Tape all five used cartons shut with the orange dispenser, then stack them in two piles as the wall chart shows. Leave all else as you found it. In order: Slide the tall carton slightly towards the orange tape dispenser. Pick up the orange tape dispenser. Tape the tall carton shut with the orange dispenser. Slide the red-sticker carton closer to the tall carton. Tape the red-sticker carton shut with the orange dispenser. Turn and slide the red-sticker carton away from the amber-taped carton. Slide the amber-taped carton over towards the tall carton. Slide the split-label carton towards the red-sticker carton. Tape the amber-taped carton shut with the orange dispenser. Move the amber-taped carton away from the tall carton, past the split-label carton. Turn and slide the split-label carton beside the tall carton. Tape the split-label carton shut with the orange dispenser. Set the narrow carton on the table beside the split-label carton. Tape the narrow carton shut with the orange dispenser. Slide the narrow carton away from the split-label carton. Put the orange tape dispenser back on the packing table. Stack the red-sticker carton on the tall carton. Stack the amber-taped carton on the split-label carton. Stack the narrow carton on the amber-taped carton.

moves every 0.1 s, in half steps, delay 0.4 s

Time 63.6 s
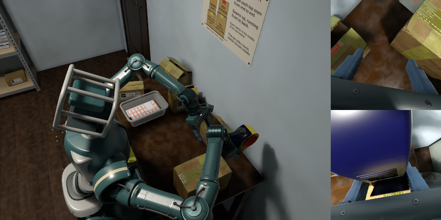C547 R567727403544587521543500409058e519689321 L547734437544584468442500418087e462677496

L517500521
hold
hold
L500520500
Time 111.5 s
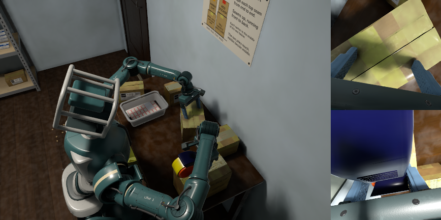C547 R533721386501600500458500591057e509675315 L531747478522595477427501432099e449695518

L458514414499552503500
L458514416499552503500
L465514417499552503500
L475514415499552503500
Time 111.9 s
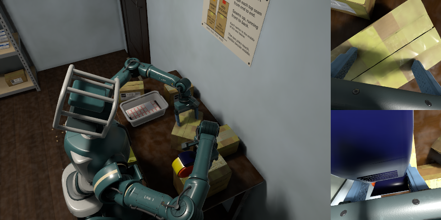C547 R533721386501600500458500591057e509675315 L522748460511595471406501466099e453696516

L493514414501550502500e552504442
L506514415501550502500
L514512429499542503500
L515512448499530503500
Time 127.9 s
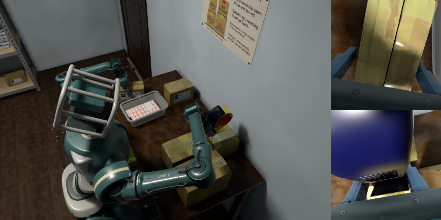C547 R547735440544587521542500409057e525686354 L434764549525597503513500401103e352717516

hold
hold
L500500500500500500495
hold
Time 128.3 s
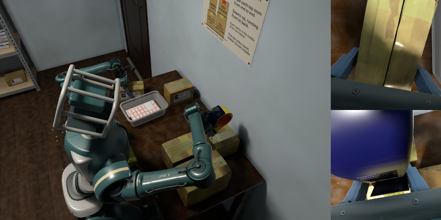C547 R547735440544587521542500409057e525686354 L434764549525597503513500401087e352717516

hold
hold
hold
L500466500
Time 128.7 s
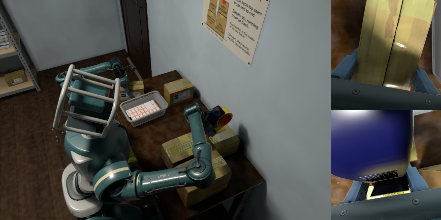C547 R547736440544587521542500409057e525686354 L434764549525597503513500401082e352717516

L500432500
L502400499e514500512
L502388499e526498522
L510388492e533492527
L518404475
L539434449
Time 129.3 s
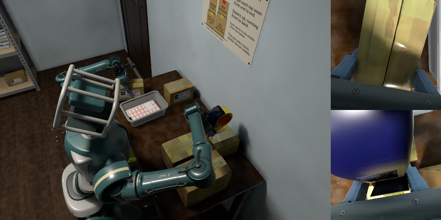C547 R547736440544587521542500409057e525686354 L434758549525597503513500401082e353717516

L557468422
L569490406
L573496398
L576500397
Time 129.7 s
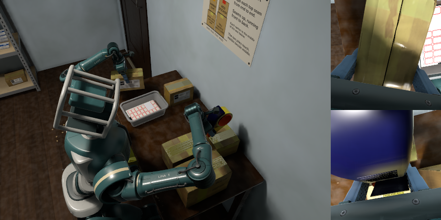C547 R547736440544587521542500409057e525686354 L437734545525597503513500401083e361715522

L576500397
L576500397e588460529
L574500396e597454525
L574500398e609452517
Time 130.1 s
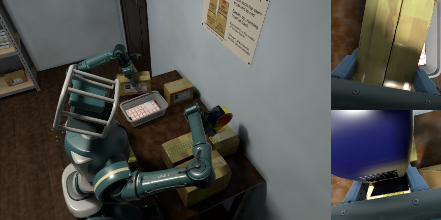C547 R547735440544587521542500409057e525686354 L451731525525597504513500401083e371709528

L576502397e620452508
L578500396
L575498395
L576498397
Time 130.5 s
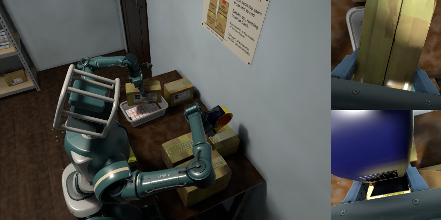C547 R547735440544587521542500409057e525685354 L465731507525597503513500401083e386703533

L575502399
L565514412e606476458
L553530428e585488460
L532556456e552510478
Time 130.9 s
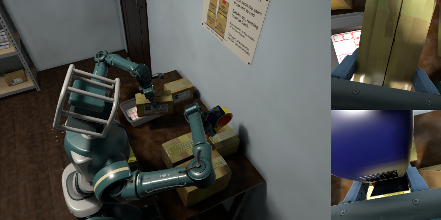C547 R547736440544587521542500409057e525686354 L482731482525597503513500401083e420691531

L514580481
L503596497
L498598501502500499500
L498586501
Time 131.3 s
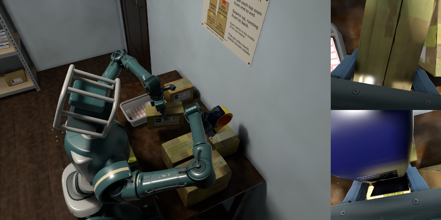C547 R547735440544587521542500409057e525686354 L495736465525597503513500401083e438689523

L498570501
L498548501
L498530501
L500514500
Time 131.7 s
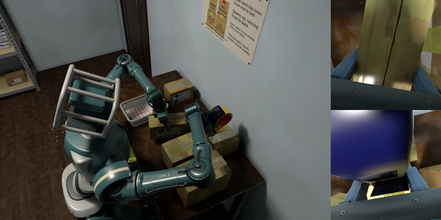C547 R547736440544587521543500409057e525686354 L496755463525597504513500401083e441698524

hold
hold
L500504500501500502521
hold
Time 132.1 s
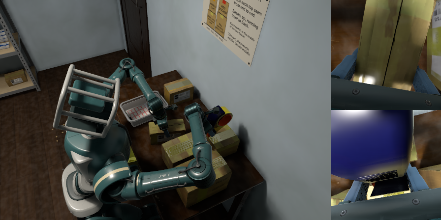C547 R547735440544587521542500409057e525686354 L496764463526597504513500401083e442702524

hold
hold
hold
hold
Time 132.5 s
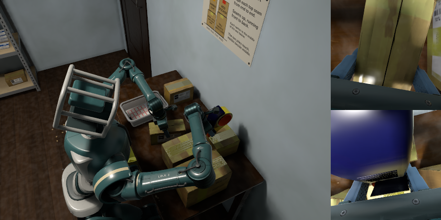C547 R547736440544587521542500409057e525686354 L496765463525597503513500401092e442702524

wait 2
L500464500e496476500
L501430502498498501496e489460500
L495420504496492502500e484460502
R490498502 L489436509492484506485e480470504
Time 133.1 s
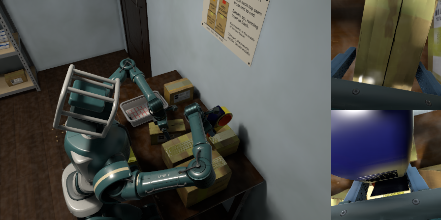C547 R547736440544587521542500409057e525686354 L496765463525597504513500401103e442702524

R452498514499506507500 L478462520482466514500e470490512
R407496526496510517500 L467486529474450522480
R384496533493512520500e486476560 L460498534470440526500
R379496533493514520500e484478565 L460500534470438528481
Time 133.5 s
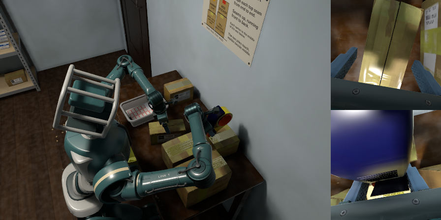C547 R547736440544587521542500409057e525685354 L495751464523597502518498402091e439695525

R379496531494514522500e481482569 L462498533470438528500
R379496531494514522500 L463498531470440526481
R379496533494514522500 L463496531470440526500
R379496533494514522500 L466496532470438526480
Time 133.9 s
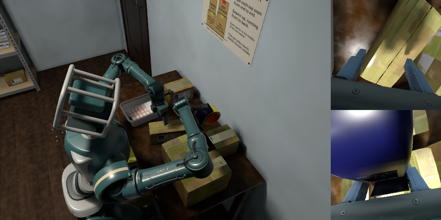C547 R525735446534593514534502406057e523682365 L487749471508599488557486419062e429697530

R381496532494512522500 L466496532470440526500
R381496532494512522500 L467496531470440526480
R379496533494514522500 L467494531470440528500
R387496530495514519500e462498559 L471496529471444525500
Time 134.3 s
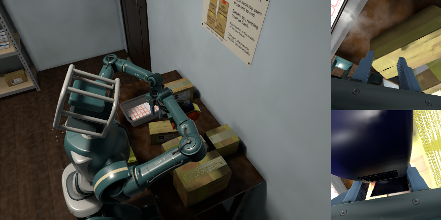C547 R503735452522597507525502403057e519680376 L481748477500596470585484450039e419701533

R428496519497508514500e474496537 L482498518483464516500
L492498508
R500498500
hold
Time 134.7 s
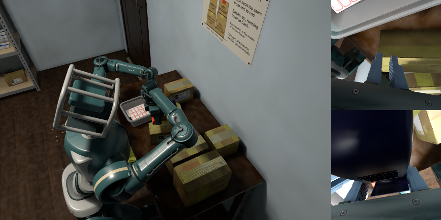C547 R475734459505600501514500401057e511680394 L473747484501585448600498498014e401706535

R500502500
R493520499
R486538497
R481548497
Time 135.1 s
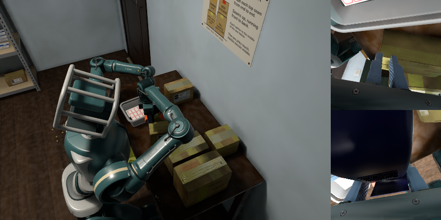C547 R472734460502600500513500401057e509679395 L472747485502584446600501505014e399706535

R481550497
R488550496
R493544499
R497532499
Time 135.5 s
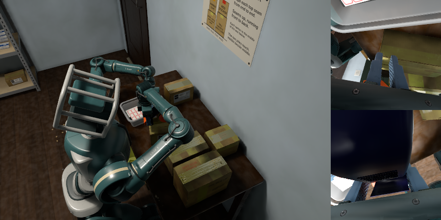C547 R470739460502600500513500401057e510681396 L472747485502584446600500504014e399706535

R498520501
R500510500
hold
hold
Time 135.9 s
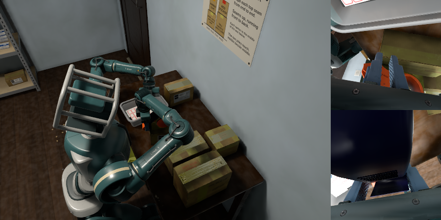C547 R468749459502600500513500401057e510685398 L472747485502584446600500504014e399706535

R500504500
R500506500
hold
R502506499
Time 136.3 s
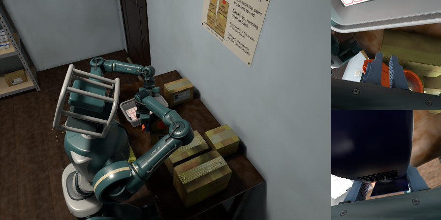C547 R467751459502600501513500401057e510686399 L472747485502584446600500504014e399706535

hold
hold
R502508499
R504512500
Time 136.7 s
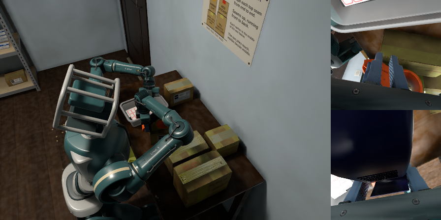C547 R467751459502600501513500401057e510686399 L472747485502584446600500504014e399706535

R509518501 L502498499
R516520502
R522520502
R538518504499500503500
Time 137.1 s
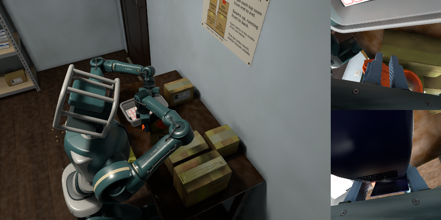C547 R467751459502600501513500401057e510687399 L472747485502584446600500504014e399706535

R552518504
R559518506499500503500
R559518506499500503500
R561518505
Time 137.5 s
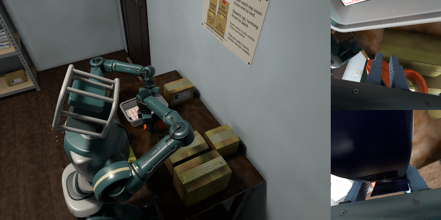C547 R471751460502600501513501401057e511687398 L472747484502584446600500504014e399706535

R561518505
R559518506498500501500
R561518505
R561518505499500503500
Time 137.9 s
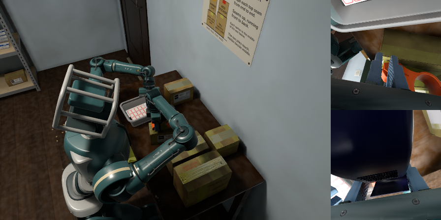C547 R483750461500600501514501401057e515689393 L472747484502584446600500504014e399706535

R561518505 L502502490
R561518505 L513512443
R561518505498502501500 L522524398e560490499
R555516503e504510498 L520538407
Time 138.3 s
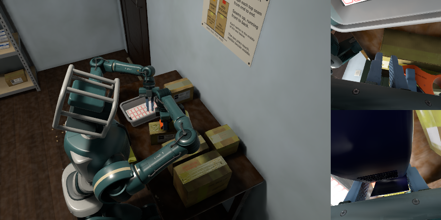C547 R494750463499600501514501401057e517691391 L472747484502584446600500504014e399706535

R546516502e503508501 L511544448
R535516501e503506501 L504530483
R530516500498500501500e503512501
R538516502e503514501 L502508499
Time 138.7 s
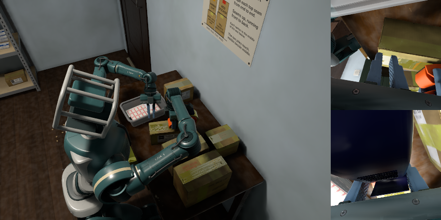C547 R504750464498600501514501401057e518693390 L475750471502584446600500504014e405705535

R549514503e500512506
R555514503e499510509
R558514504498502501500
R558512504
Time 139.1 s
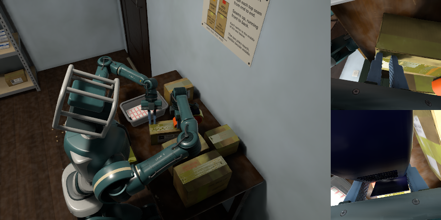C547 R511750465497600501514501401057e518694390 L475754467502584446600500504014e410705535

R554504506501500497500
R534502503501500482500
R512502502504500468500
R501502502505500461500
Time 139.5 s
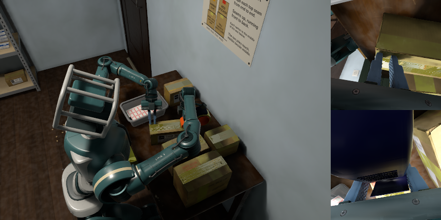C547 R522752466496600500513500401057e517696392 L476754467502584445600500504014e410705535

R500502500505500461500
R498504501505500461500
R498502501505498461500
R498504501504498464500
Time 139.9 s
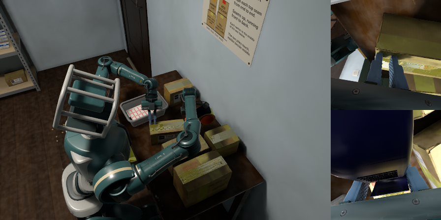C547 R526752467514599502513500401057e517693391 L476754467502584445600500504014e410705535

R498504501504500468500
R498502501502500480500
hold
hold
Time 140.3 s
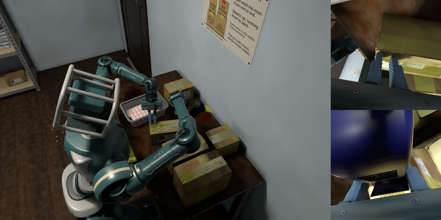C547 R526753467540591506514500401057e516688391 L476754467502584445600500504014e410705535

R507460497 L500486500
R514424488 L500464500503502501507
R528414458 L509454496513510495500
R539434423 L517464495525518492519
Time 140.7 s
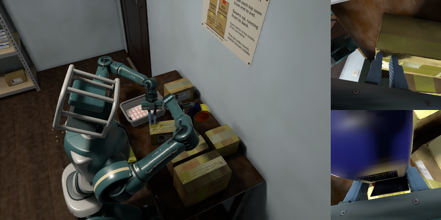C547 R525754467548587507514500401057e514686393 L476754467502584445600500504014e410705535

R549446399 L530484494538528488500
R551450392e520468388 L536500494547536487516
R550452390 L538508493550540486500
R548456396 L538508493551540483516
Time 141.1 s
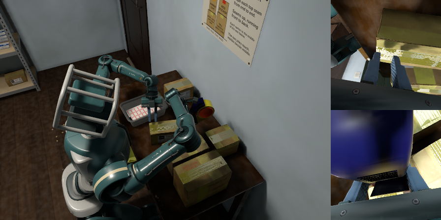C547 R531739458548587507514500401057e517679382 L477747466501588453600497498030e414701534

R530472431 L541506494553540482500
R512488476 L543506493553538482515
L543504495551538483500
L540502492548538484500
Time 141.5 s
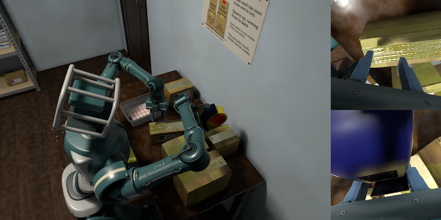C547 R540730439548587507514500401057e520674364 L484747465502598481596493473050e428694530

L526500494530524490500
hold
hold
L500500500
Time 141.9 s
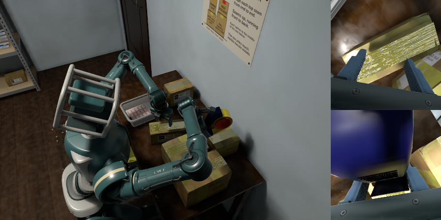C547 R542727433548587507514500401057e520674355 L494748463516597520582499442070e447685516

L502504499500500500500
L503520501
L503534501
L500538500
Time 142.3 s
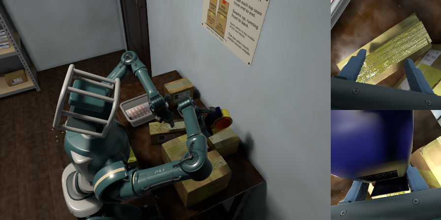C547 R542728433548587507514500401057e520674355 L495748463519595524579500439070e449684514

L503532501
L514520512500498500500
L530514524500494500500
L549514540501490502500
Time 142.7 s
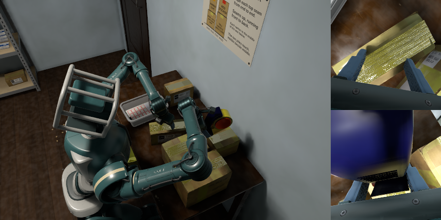C547 R542728433548587507514500401057e520674355 L496753463519595525579500439070e450686514

L563514552501488502500
L570514558501486502500
L571514557501484502500
L571514557500484500500
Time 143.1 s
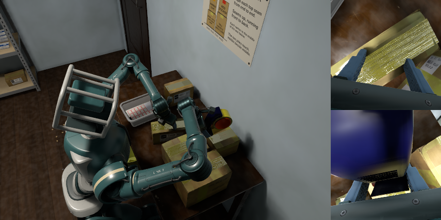C547 R542727433548587507514500401057e520674355 L500755466519595525581500441069e451688515

L572514559502486499500e520510485
L570514560503486501500
L572514559503486501500
L570514558501484502500
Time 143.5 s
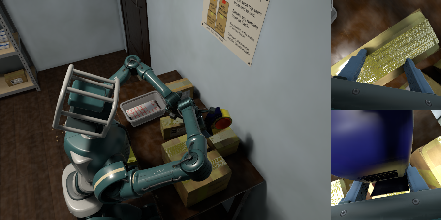C547 R542727433548587507514500401057e520674355 L514755476516595526586500449069e452690514

L569514556500486500500
L557514548502488499500
L541514537503490501500
L522514521
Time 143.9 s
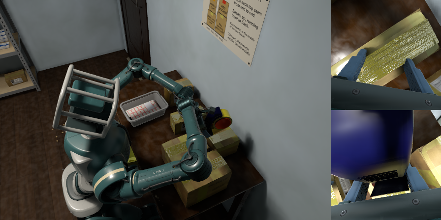C547 R542727433548587507514500401057e520674355 L528754487513595528590500457069e457692511

L509516511
hold
hold
L502484504500500500500
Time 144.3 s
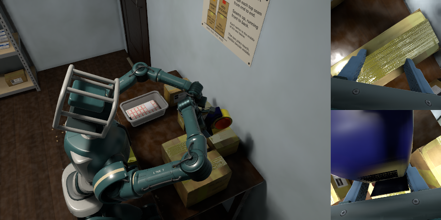C547 R542727433548587507514500401057e520674355 L539754495511595528593500464069e462695506

L502452499499504498497
L501410476493520488500
R494496502503498501500 L498386449486538478500
R481494521519482509500 L497378436481548471500
R467492540536462520500 L496382432480550472495
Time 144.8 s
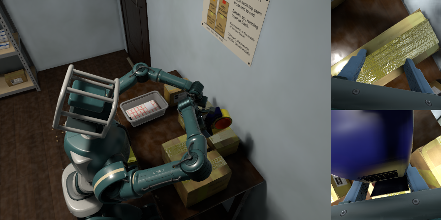C547 R543728433548587507514500401057e520674355 L539752495511595528593500464070e462693505

R459488547545452525500 L494382429479552470500
R454486550545452525500 L495386424478554468497e461482525
R451486549545452525500 L491392421477558466500
R452484546547452524500 L490396418476560464496
